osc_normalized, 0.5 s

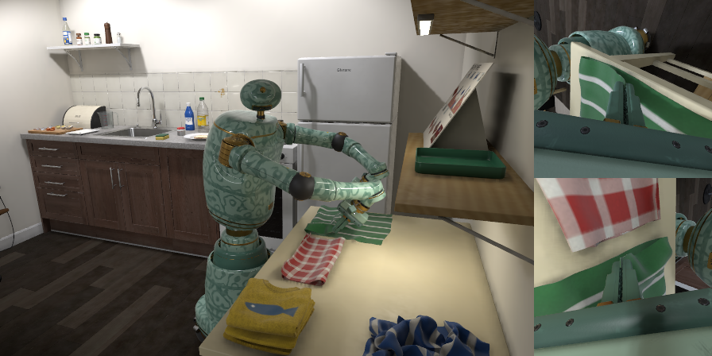R 479 -143 794, -62 1 -79, -79 0 62, 2. L 474 151 793, -61 0 -79, 79 0 -61, 2. Base. Camera 725 -1521 1392, -34 90 -27, 94 35 -2

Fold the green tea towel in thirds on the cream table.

[0.070, -0.001, 0.012, 0.000, 0.000, 0.000, 0.98, 0.055, -0.005, 0.014, -0.006, 0.001, 0.003, 1.00, 0.000, 0.000, 0.000]
